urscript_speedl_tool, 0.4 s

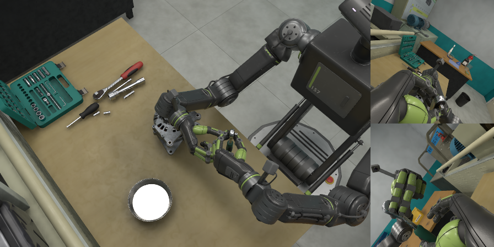R 100 941 433, 97 0 -24, -24 1 -97, 40, tips 15 19 125, 24 74 125, 6 75 126, -10 40 66, -21 39 58. L 117 865 423, 16 35 92, 98 1 -18, 7, tips 15 -35 124, 24 -58 125, 6 -57 126, -10 -42 56, -22 -42 51. Camera 1968, -1 88 47, 100 1 0

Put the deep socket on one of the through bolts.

speedl(in_tool([0.000, 0.001, -0.094, 0.00, 0.00, 0.00]), a=5) # right
rq_move(148) # right
set_thumb([0.000, 0.000, 0.000]) # right
set_index([0.000, 0.000, 0.000]) # right
set_middle([0.000, 0.000, 0.000]) # right
set_ring([0.000, 0.000, 0.000]) # right
set_little([0.000, 0.000, 0.000]) # right
speedl(in_tool([0.000, -0.001, 0.003, 0.00, 0.00, 0.00]), a=5) # left
rq_move(255) # left
set_thumb([0.000, 0.000, 0.000]) # left
set_index([0.000, 0.000, 0.000]) # left
set_middle([0.000, 0.000, 0.000]) # left
set_ring([0.000, 0.000, 0.000]) # left
set_little([0.000, 0.000, 0.000]) # left
